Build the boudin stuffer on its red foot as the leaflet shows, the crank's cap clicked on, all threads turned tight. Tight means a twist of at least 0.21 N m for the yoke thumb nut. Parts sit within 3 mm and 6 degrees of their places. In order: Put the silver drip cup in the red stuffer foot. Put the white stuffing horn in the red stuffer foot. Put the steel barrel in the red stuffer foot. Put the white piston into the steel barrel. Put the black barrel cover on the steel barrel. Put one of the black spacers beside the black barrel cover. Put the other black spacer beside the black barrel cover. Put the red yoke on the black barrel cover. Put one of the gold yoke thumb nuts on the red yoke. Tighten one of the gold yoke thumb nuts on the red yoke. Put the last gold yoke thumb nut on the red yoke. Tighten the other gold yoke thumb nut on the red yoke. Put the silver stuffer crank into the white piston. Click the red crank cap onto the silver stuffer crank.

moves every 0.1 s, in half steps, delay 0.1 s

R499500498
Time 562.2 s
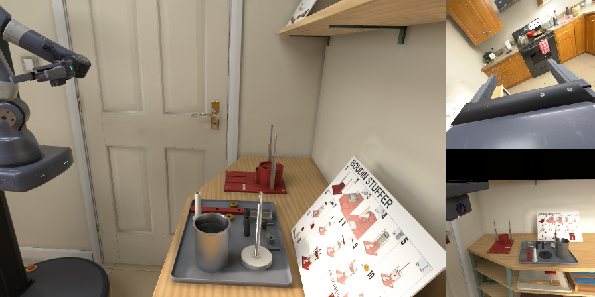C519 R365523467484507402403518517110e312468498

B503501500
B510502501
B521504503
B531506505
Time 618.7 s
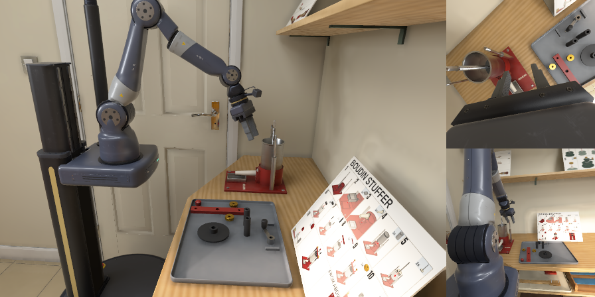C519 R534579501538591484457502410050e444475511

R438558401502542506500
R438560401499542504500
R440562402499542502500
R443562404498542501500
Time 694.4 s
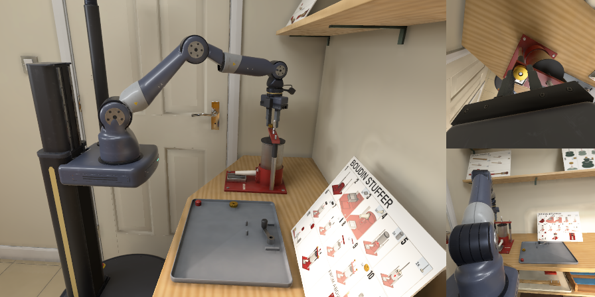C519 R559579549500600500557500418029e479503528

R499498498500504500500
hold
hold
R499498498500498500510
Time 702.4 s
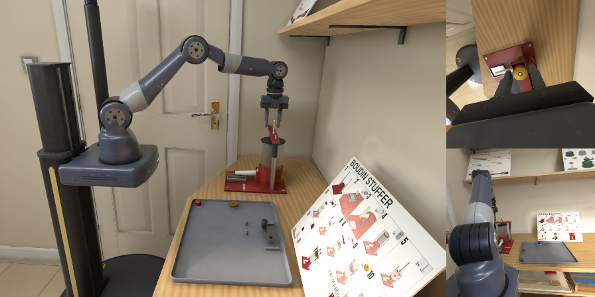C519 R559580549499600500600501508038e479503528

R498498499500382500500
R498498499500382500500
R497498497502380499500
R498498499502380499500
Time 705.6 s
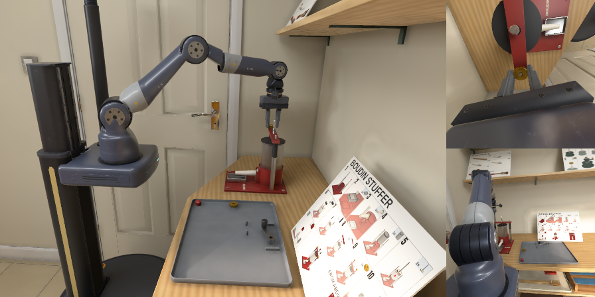C519 R559580549499600500400499497029e479503528

R500498500500622500500
R500498500500618500500
R500498500500622500500
R500498500500622500500
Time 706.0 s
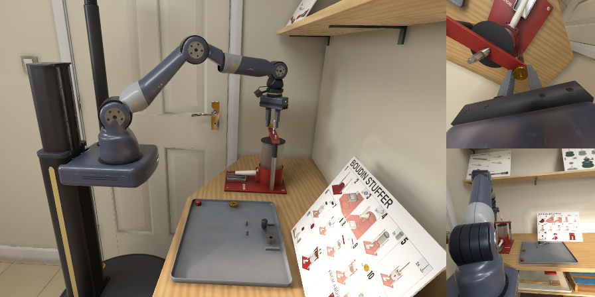C519 R558580549499600499435500576029e479503528

R500498500500620500500
R502498499499622498500
R502498499499620498500
R502498499499620498500
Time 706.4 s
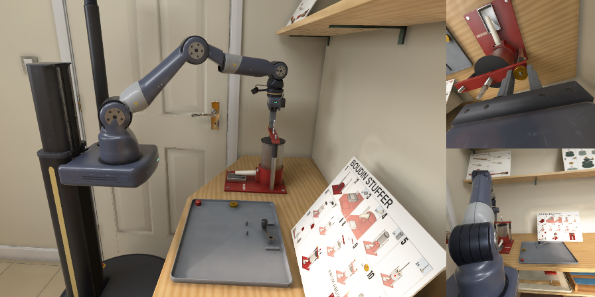C519 R558580549498600500520500598029e479503528

R501498498499620498500
R501498498499618498500
R501498498498618501500
R501498498498622501500
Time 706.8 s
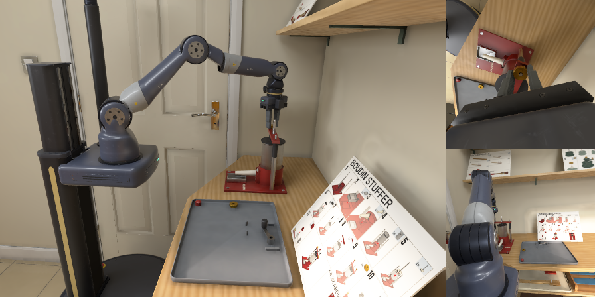C519 R558580549499600501589501546029e479503528

R499498498500620500500
R499498498499620498500
R499498498500620500500
R499498498500620500500
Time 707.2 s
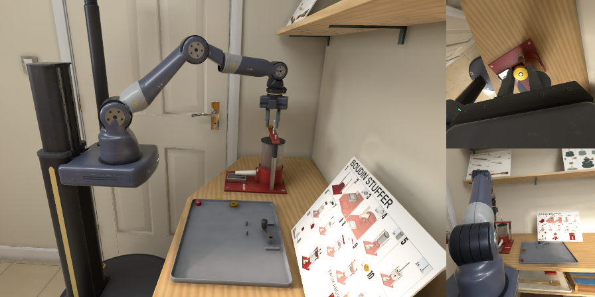C519 R559580549499600500591501459029e479503528

R499498496500610500500
R499498498500570500500
hold
hold
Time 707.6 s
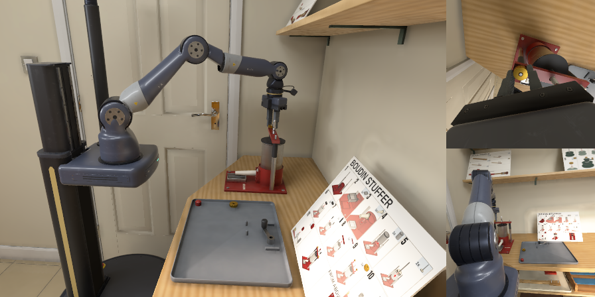C519 R559580549500600500548501412029e479503528

R498498499500500500500
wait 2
R498498499500498500510
R498498499500498500509
hold
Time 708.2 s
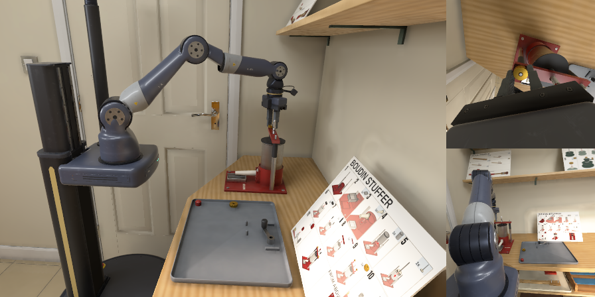C519 R559580549500600501548501412034e479503528

hold
R498498499500492500500
R498498499500452500500
R497498497500406500500
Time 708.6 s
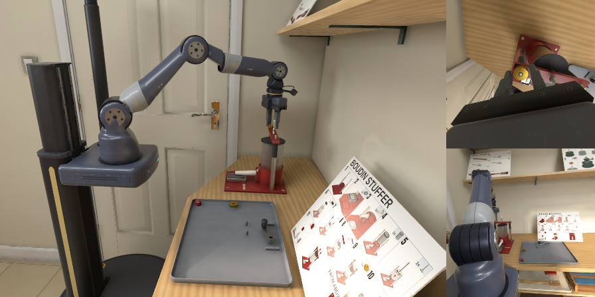C519 R559580549499600500550501413038e479503528

R497498497500386500500
R498498499500382500500
R498498499502382499500
R498498499502378499500
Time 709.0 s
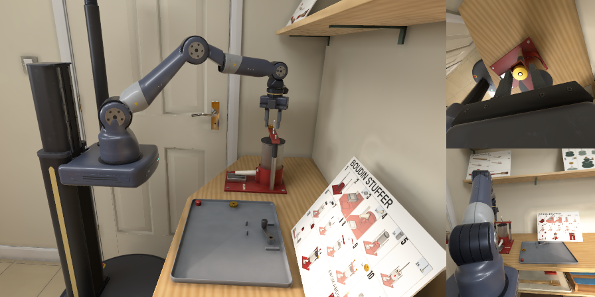C519 R559580549499600500596501473038e479503528

R498498499501380498500
R498498499499382498500
R498498499500382500500
R498498499500382500500
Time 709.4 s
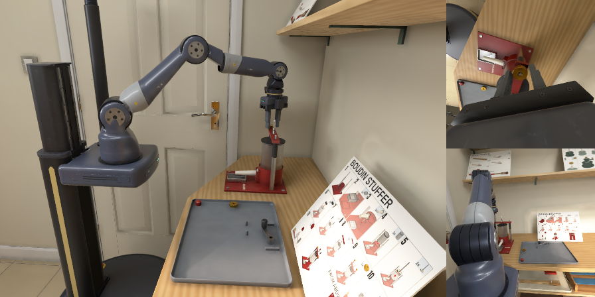C519 R559580549500600500580500559038e479503528

R497498497500378500500
R498496499500380500500
R498498499500378500500
R498500499500380500500
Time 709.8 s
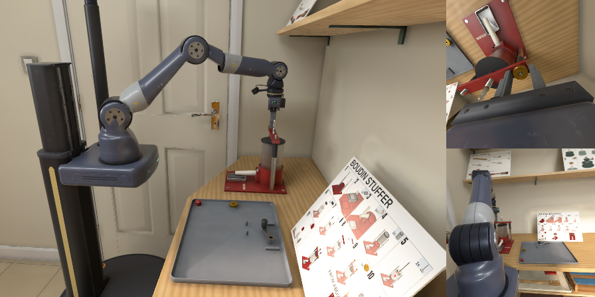C519 R559580549499600500504500600038e479503528

R498498499500382500500
R498498499500380500500
R498498499502382499500
R498498499502380499500
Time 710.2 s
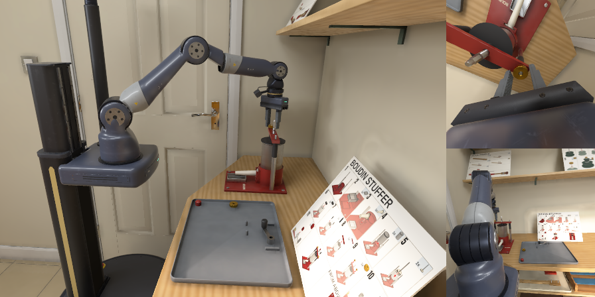C519 R559580549499600499425500566038e479503528

R497496497500382500500
R498498499499382498500
R498498499499382498500
R498498499500380500500
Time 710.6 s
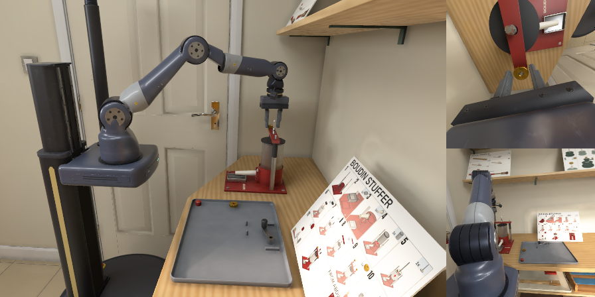C519 R559580549500600500402499482038e479503528

R498498499500382500500
R498498499500382500500
R498496499500382500500
R498498499502390499462
